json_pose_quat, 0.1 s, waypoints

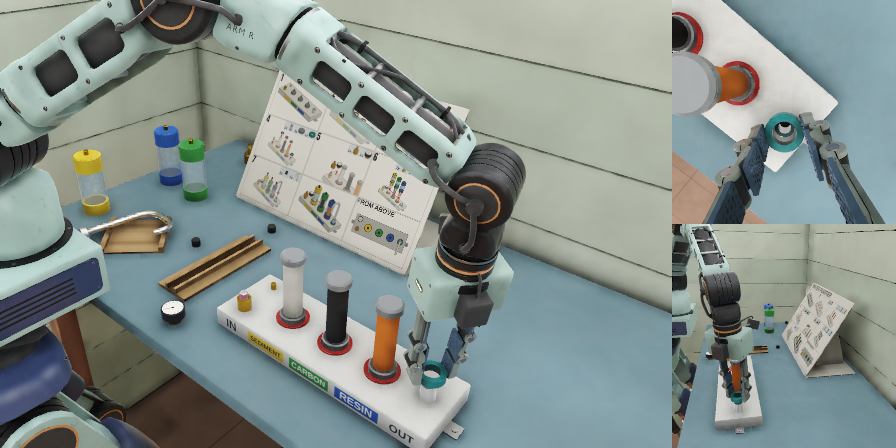R 278 -545 935, 8 11 -99, 82 -57 1, 36. Base. Camera -239 -770 1471, 68 52 -52, 63 -78 4
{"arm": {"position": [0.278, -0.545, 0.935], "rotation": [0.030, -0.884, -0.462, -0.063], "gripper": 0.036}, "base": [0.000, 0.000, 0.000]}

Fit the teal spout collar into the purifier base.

{"arm": {"position": [0.278, -0.545, 0.930], "rotation": [0.031, -0.887, -0.457, -0.064], "gripper": 0.033}}
